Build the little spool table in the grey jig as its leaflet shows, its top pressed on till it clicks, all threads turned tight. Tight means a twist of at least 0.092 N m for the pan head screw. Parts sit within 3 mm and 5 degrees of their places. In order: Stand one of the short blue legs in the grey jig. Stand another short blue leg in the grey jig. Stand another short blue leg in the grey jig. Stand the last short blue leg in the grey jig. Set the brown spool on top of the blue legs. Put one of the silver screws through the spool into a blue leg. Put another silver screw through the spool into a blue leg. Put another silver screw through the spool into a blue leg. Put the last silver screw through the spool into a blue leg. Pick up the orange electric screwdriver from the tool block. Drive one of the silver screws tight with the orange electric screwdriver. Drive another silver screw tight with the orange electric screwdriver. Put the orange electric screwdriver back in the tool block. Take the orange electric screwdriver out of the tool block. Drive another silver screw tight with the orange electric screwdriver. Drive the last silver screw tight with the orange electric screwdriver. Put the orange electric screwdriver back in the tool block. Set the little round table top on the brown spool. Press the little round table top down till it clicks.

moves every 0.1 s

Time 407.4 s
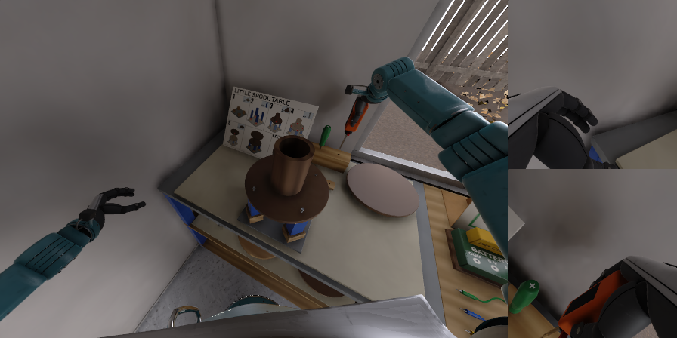C548 R595587396499600501538500593035t515522624i521572625m504572625e599549301 L404616323551558564578500437057t515489624i521417625m504417625e379579208 E494548

R462465498502496503500
R452473497502496504500
R447477496502495504500
R448477495502495504500e491493506
R448478493502494504500e490492507
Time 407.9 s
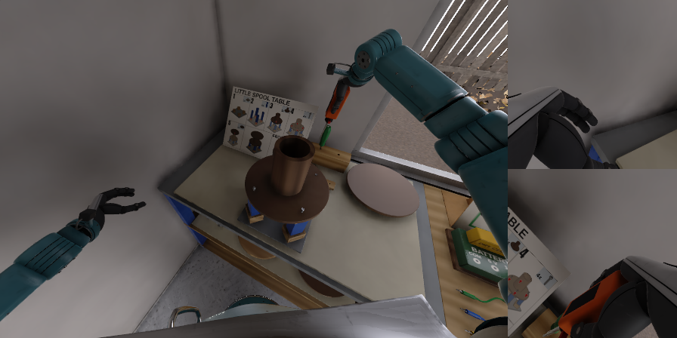C548 R569573394492600504530498595035t515521624i521572625m504572625e596545303 L404616323551557564578500437057t515489624i521417625m504417625e380579208 E494548

R448479490501494504500e489494506
R448480487501495504500e488496506
R449480484501495504500e487495507
R450481480500494503500e487496506
R451483477500494502500e487495506
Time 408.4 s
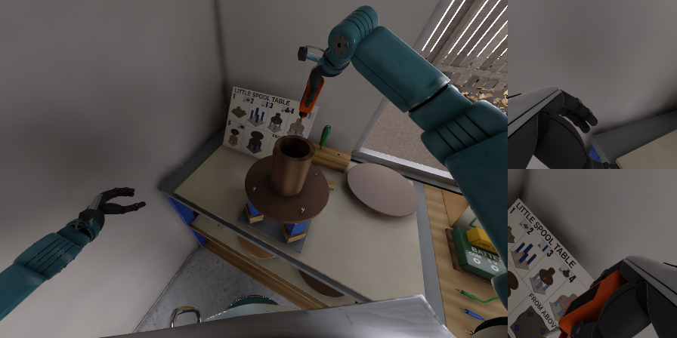C548 R542563385486599505520498598035t515521624i521572625m504572625e590543307 L404616323551558564578500437057t515489624i521417625m504417625e379579208 E494548

R451484473500494502500t503543482
R453486470499494501500
R455488467499494501500
R457490464499494500500
R461493460499495499500
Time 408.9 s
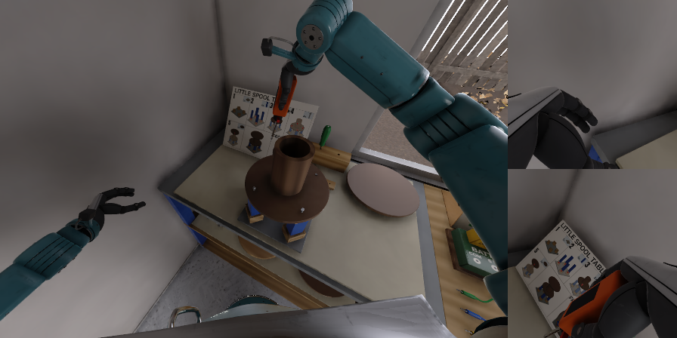C548 R518557368484599503510499600035t514522624i521571625m504572625e582541309 L404616323552557564578500437057t515489624i521417625m504417625e379579208 E494548

R464495456499495497500
R467498453499495496500e485495504
R471500451499495496500e488489503
R477503448499495494500e492481502
R482506447499495493500e492473501
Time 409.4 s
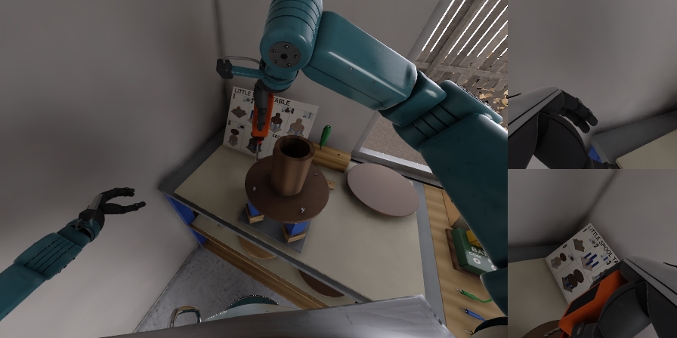C548 R503558342493600501501499600035t514522624i521571625m504572625e576537311 L404616323552557564578500437057t515489624i521417625m504417625e380579208 E494548

R487509452499496493500e493471500
R491510460499497494500e493473499
R496513474499498496500e495481498
R498514488e499488498
R500510497e502495499
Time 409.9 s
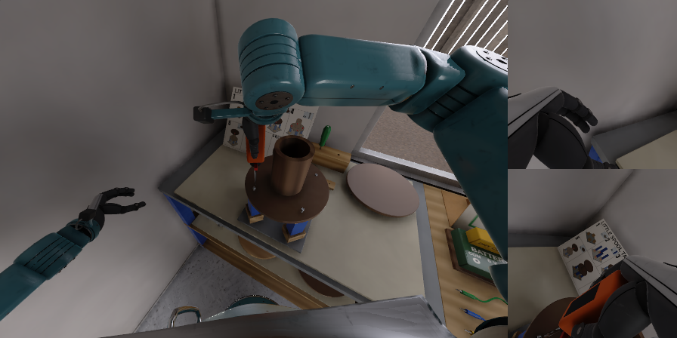C548 R500565327500600500497500600035t514522624i521571625m504572625e573526311 L404616323552557564578500437057t515489624i521417625m504417625e380579208 E494548

R500504500e501496499
Re501499500
R500498500
hold
hold
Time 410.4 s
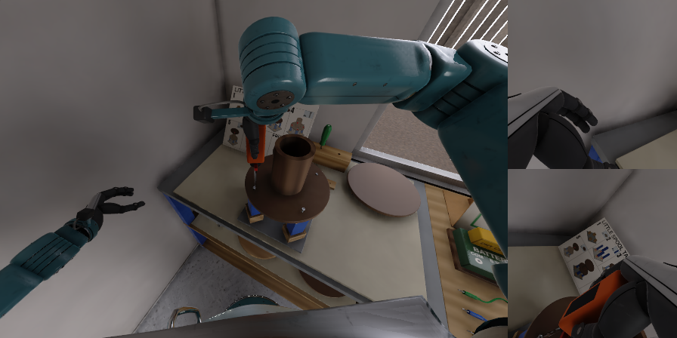C548 R500564327500600500497500600035t514522624i521571625m504572625e574524310 L404615323552557564578500437057t515489624i521417625m504417625e379578208 E494548

hold
R499502498501500500500
R498505496503500500500e499497500
Re498494499
hold
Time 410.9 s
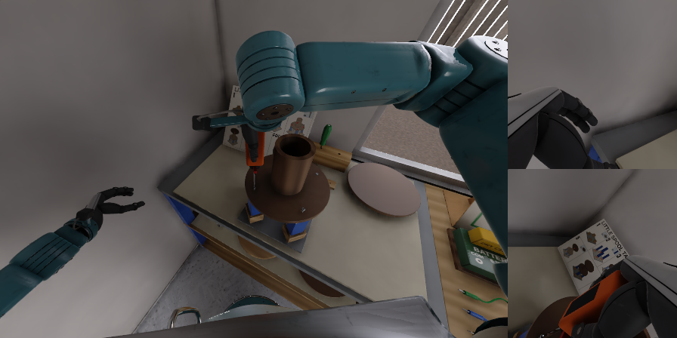C548 R500565326500600503497497600035t514522624i521571625m504572625e573523310 L404615323552557564578500437057t515489624i521417625m504417625e379579208 E494548

R500498500500500501500
hold
R500499500t505543482i500471490
R500501500
R499503500
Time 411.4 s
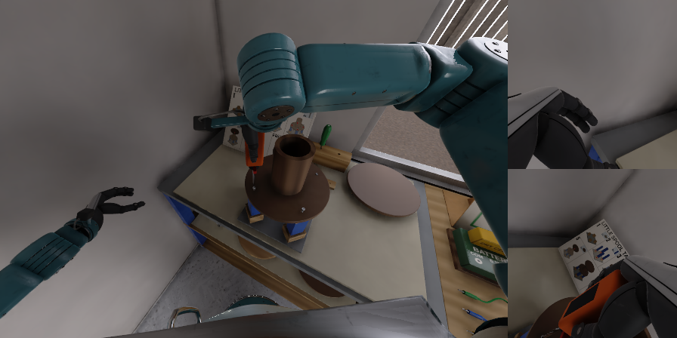C548 R500566326499600503497497600035t514521624i523571625m505572625e574524310 L404615323552557564578500437057t515489624i521417625m504417625e379579208 E494548

R500505501
R500506500
R500508500500501499500
R500509500t507543482i497472490m499483494
hold
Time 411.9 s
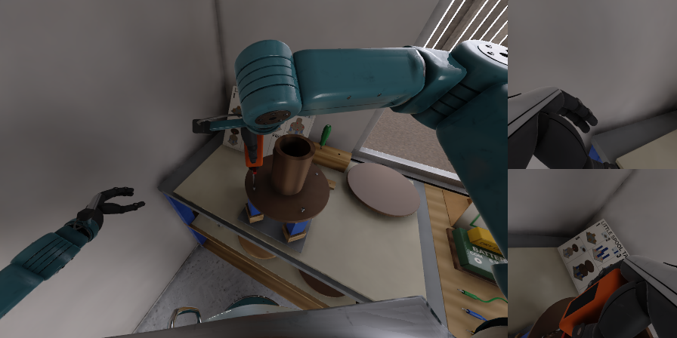C548 R499567327499600503497497600035t514521624i524571625m505573625e573524311 L404615323552557564578500437057t515489624i521417625m504417625e379579208 E494548

R501508500499501500500
hold
R501507500
R501507500
R501507500
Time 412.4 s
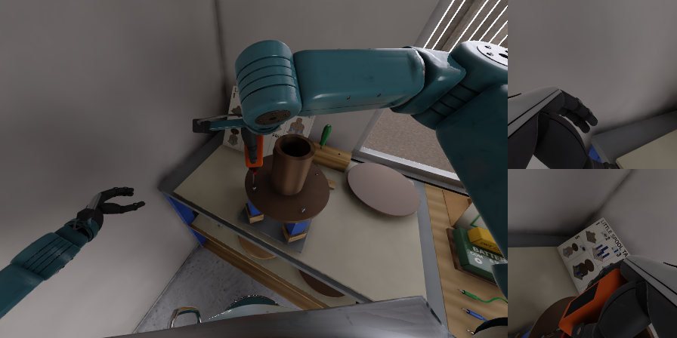C548 R499567326499600503498497600035t514521624i524571625m504572625e573524311 L404615323552557564578500437057t515489624i521417625m504417625e379579208 E494548

R501507500500501499500t508543482i496472490
R501508500
hold
R501507500499501500500
R501507500
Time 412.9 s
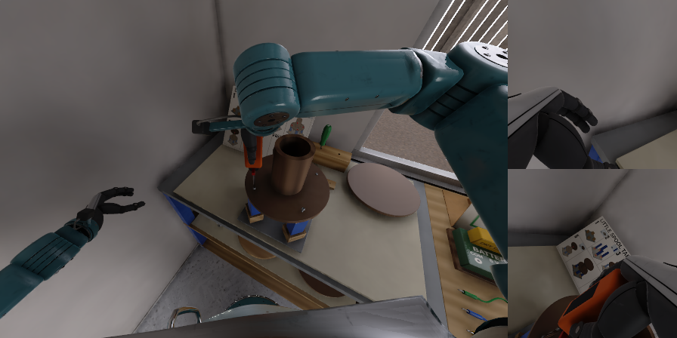C548 R499568326499600503500497600035t517521624i521571625m503571625e572525311 L404615323552557564578500437057t515489624i521417625m504417625e379579208 E494548

hold
R500507500
R500508500500501499500
hold
Rt504543481m501485495
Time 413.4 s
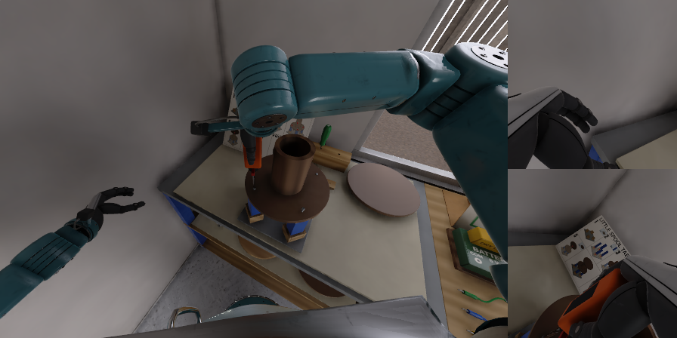C548 R499568326499600503501497600035t518521624i521571625m503571625e572525311 L404615323552557564578500437057t515489624i521417625m504417625e379579208 E494548

hold
R501507500500501500500
hold
R501507500
R501507500
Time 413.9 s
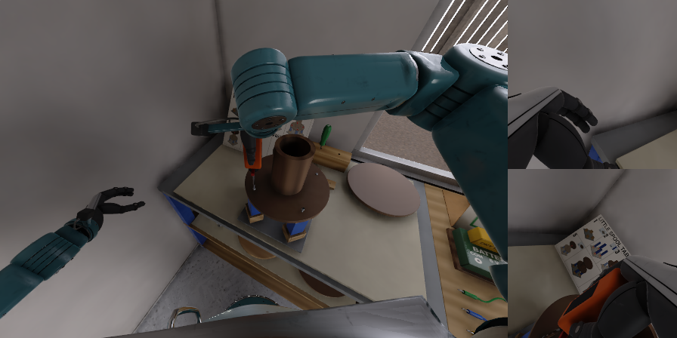C548 R499569327499600503502497600035t517521624i521571625m504571625e572525311 L404615323552557564578500437057t515489624i521417625m504417625e379579208 E494548

R501508500
R501507500499501499500t502543482
R501507500
hold
R501507500500501500500
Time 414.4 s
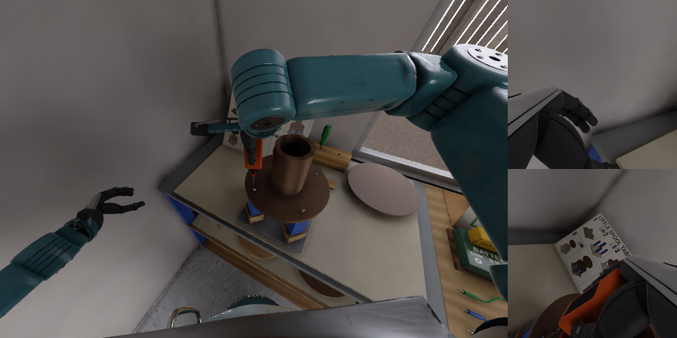C548 R499569327499600503503497600035t516521624i522571625m504572625e571525311 L404615323552557564578500437057t515489624i521417625m504417625e379579208 E494548

hold
R501507499
hold
R500507500
R500507500499501499500
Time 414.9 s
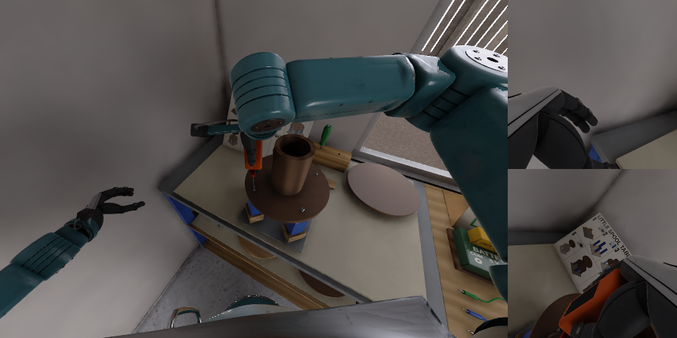C548 R499569327499600503504497600035t515521624i522571625m504572625e571526311 L404615323552557564578500437057t515489624i521417625m504417625e379579208 E494548

R501507500
R501508500
hold
hold
Rt512542483m500481494
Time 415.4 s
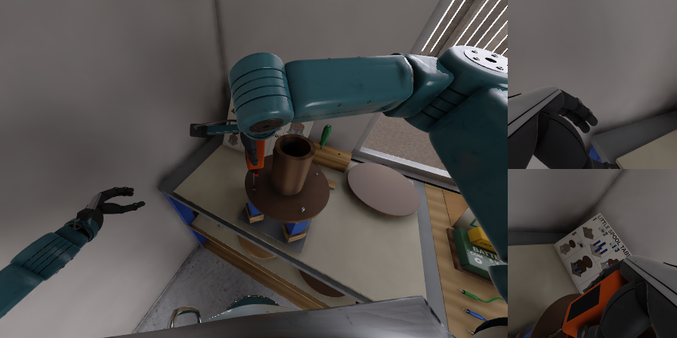C548 R499570327499600503504497600035t506523623i522570625m505575625e571526311 L404615323552557564578500437057t515489624i521417625m504417625e379579208 E494548

R500499501500500500500
Rt518541483m499479493
Rt521542483
Rt525543482i497476490
R501500501
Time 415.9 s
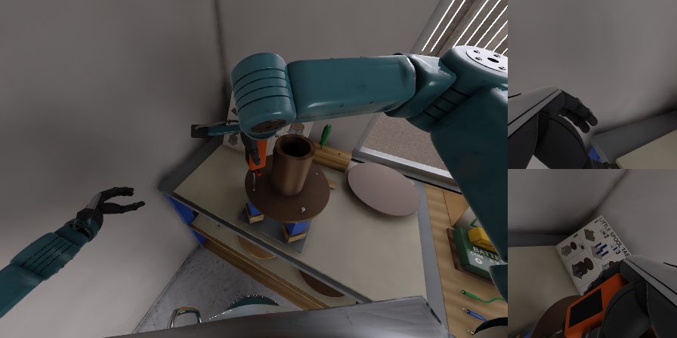C548 R499569327499600504501496600034t501522622i522568625m506575626e572526311 L404615323552557564578500437057t515489624i521417625m504417625e379578208 E494548

R501500500499499500500t527544482
R501499500499492500500
R501499500499486500500t528544480
R501499500500484500500
R500500500500484500500
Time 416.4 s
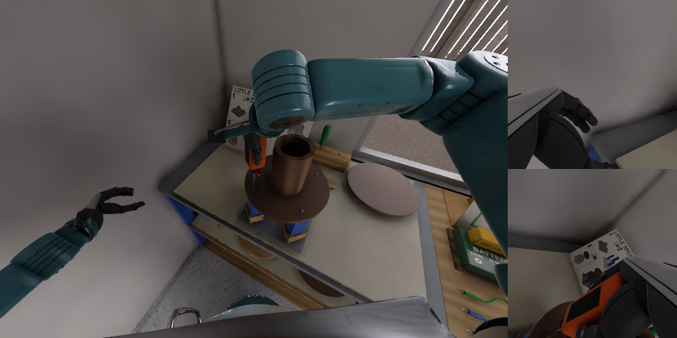C548 R499569326499600503478497598036t510521624i520570625m504573626e577527310 L404615323552557564578500437057t515489624i521417625m504417625e379578208 E494548

R499500500499485501500t522545480m500481494
R499500500499485501500
R499500500500485501500
R499499500500487501500t514545480i500472490m500485495
R499498499500491501500e509500497
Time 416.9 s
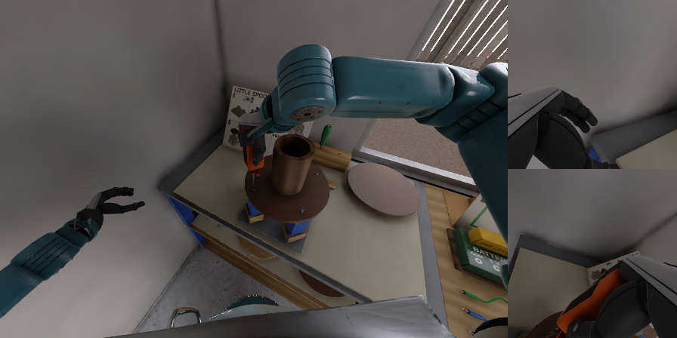C548 R499569326498600501452498587035t521520624i520571625m503570625e585530308 L404615323552557564578500437057t515489624i521417625m504417625e379578208 E494548

R499496499500494501500
R499494499500494501500t506544480i500471489m501488495
R499489500501493501500
R499484500501492501500t503544481
R499480497500492500500
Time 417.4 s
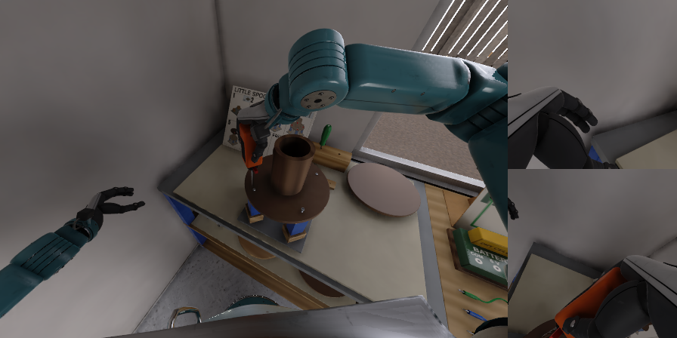C548 R499565326497600502439497580033t527521624i520571625m503568624e588529307 L404615323552557564578500437057t515489624i521417625m504417625e379578208 E494548

R501482492499494500500t498543482
R503486482500492500500
R507492466500485500500t496543482
R513496457500479501500e524500488
R519498458500475501500t495543482
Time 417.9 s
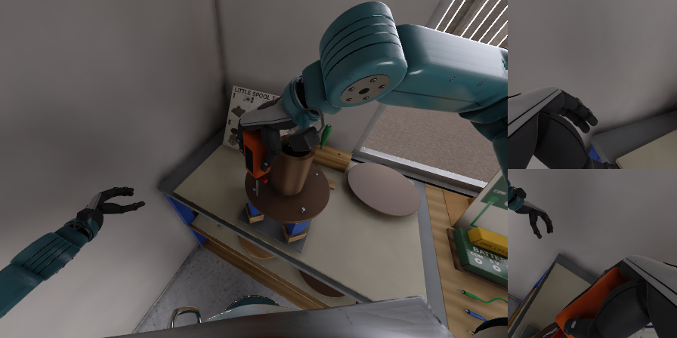C548 R503560311496600501421496561034t525521624i520571625m503568624e595527304 L404615323552557564578500437057t515489624i521417625m504417625e379579208 E494548

R526498465501474501500
R531498474500473501500
R537498485500473500500t497543482
R543498495500473500500
R546499504500475500500
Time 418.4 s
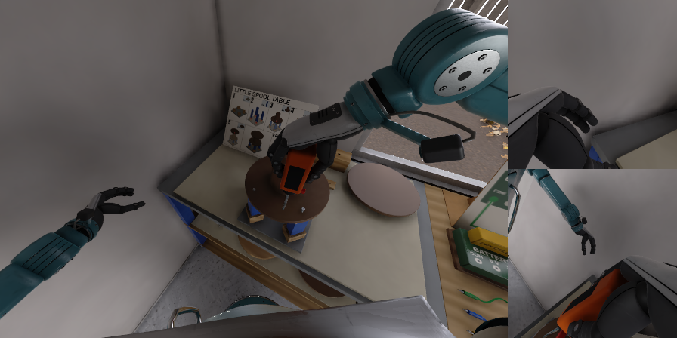C548 R522559302494600500402494517035t519521624i520571625m503570625e614533290 L404615323552557564578500437057t515489624i521417625m504417625e379579208 E494548

R544500511500478500500t499543482m501486496
R534504512500484500500
R519511508499491500500
R508513504
R502508502
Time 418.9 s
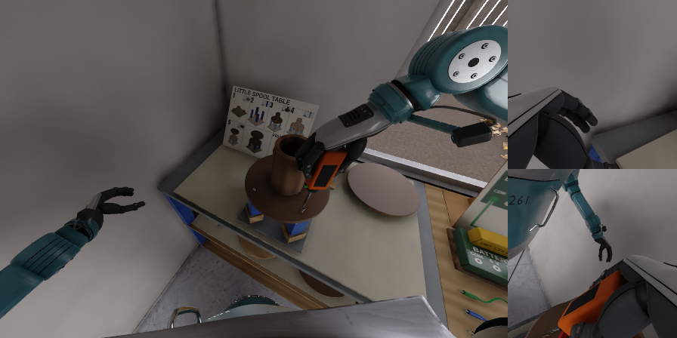C548 R534563306494600499400494497035t516521624i520571625m503572626e622538281 L404615323552557564578500437057t515489624i521417625m504417625e379579208 E494548

R501502501500500499500
Rt502543482m501484494
hold
hold
R500500501501500499500
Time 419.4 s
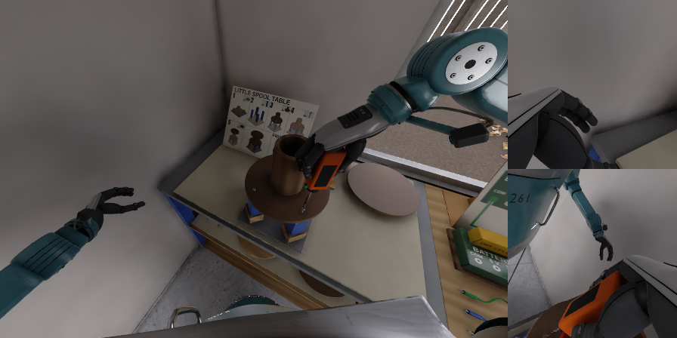C548 R534564306495600499400495497035t514521624i521571625m504572626e622539281 L404615323552557564578500437057t515489624i521417625m504417625e379579208 E494548

R500502502
R500503501501500499500
R500503501501500499500
hold
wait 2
R501500499
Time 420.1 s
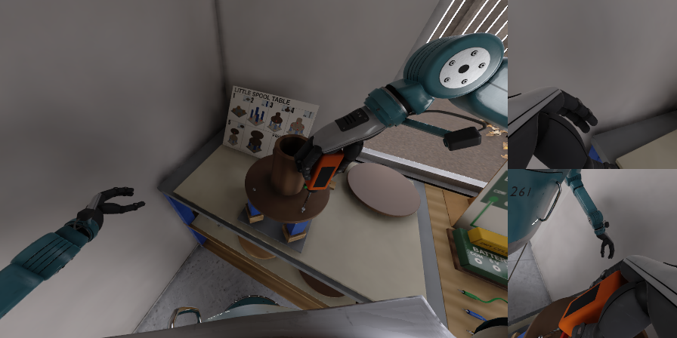C548 R534565307497600501400497497035t514521624i521571625m504572626e621539282 L404615323552557564578500437057t515489624i521417625m504417625e379579208 E494548

R501503498
R500506498
R500506499
R500506500
R501507500
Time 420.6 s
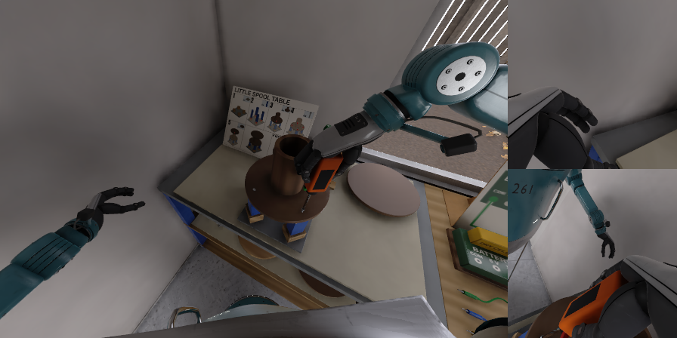C548 R534567307496600501400496497035t513521624i521571625m504572626e622540281 L404615323552557564578500437057t515489624i521417625m504417625e379579208 E494548

R501507500
R501507500499501499500
R501506500t506543482i499472489
hold
R501506500
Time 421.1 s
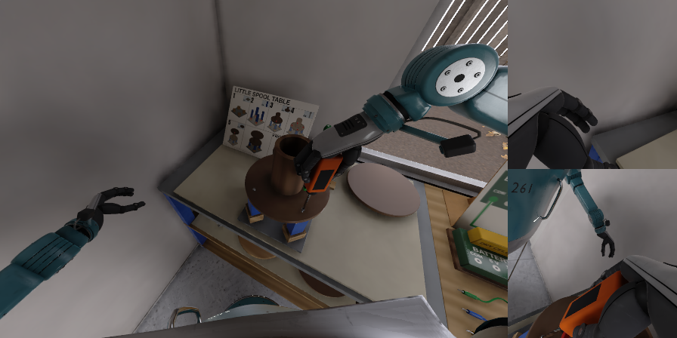C548 R534567307497600501400497498035t512521624i519571625m503572626e622540281 L404615323552557564578500437057t515489624i521417625m504417625e379579208 E494548

R501506500500501500500
hold
R501506500
R501506501499501500500
hold
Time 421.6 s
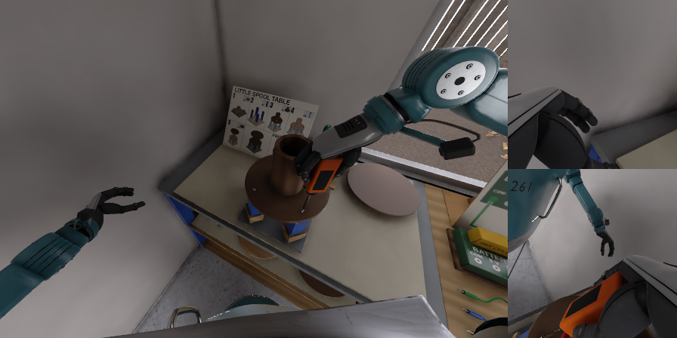C548 R534568307496600501400496499035t513521624i519571625m503572626e622540280 L404615323552557564578500437057t515489624i521417625m504417625e379579208 E494548

R500506500t507543483m501483494
hold
R500506500500501499500
hold
hold
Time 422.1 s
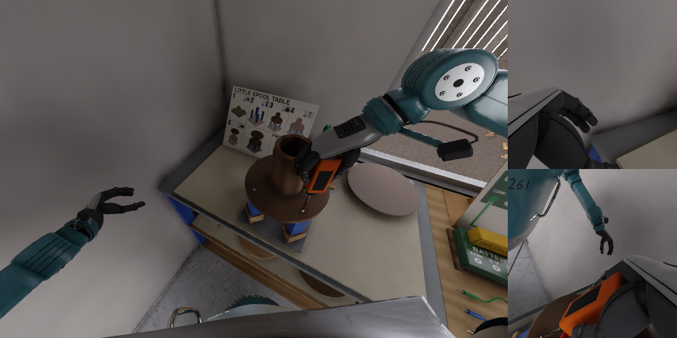C548 R534568307497600501400497500035t514521624i519571625m503572625e622540280 L404615323552557564578500437057t515489624i521417625m504417625e379579208 E494548

R501506500499500500500
hold
R501506500499501500500
hold
R501506499
